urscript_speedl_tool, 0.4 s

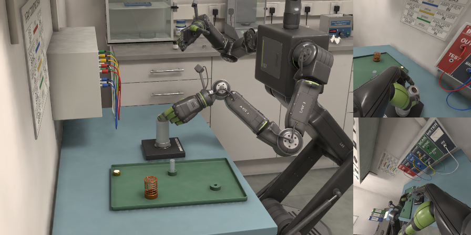R 73 373 1923, 30 6 -95, -92 27 -28, 96, tips 15 -12 123, 21 106 124, 4 106 125, -13 107 122, -28 104 102. L -47 577 1534, -74 54 40, 47 0 88, 15, tips 16 -27 125, 16 -67 125, 6 -45 62, -10 -43 56, -22 -42 51. Base. Camera 1519, 0 36 93, 100 0 0

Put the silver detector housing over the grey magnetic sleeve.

speedl(in_tool([0.000, -0.001, 0.000, 0.00, 0.00, 0.00]), a=5) # right
rq_move(0) # right
set_thumb([0.000, 0.000, 0.000]) # right
set_index([0.000, 0.000, 0.000]) # right
set_middle([0.000, 0.000, 0.000]) # right
set_ring([0.000, 0.000, 0.000]) # right
set_little([0.000, 0.000, 0.000]) # right
speedl(in_tool([-0.001, 0.000, 0.002, 0.00, 0.00, 0.00]), a=5) # left
rq_move(202) # left
set_thumb([-0.005, 0.051, 0.011]) # left
set_index([-0.005, -0.046, 0.010]) # left
set_middle([0.000, 0.000, 0.000]) # left
set_ring([0.000, 0.000, 0.000]) # left
set_little([0.000, 0.000, 0.000]) # left
set_base([0.000, 0.000, 0.000])
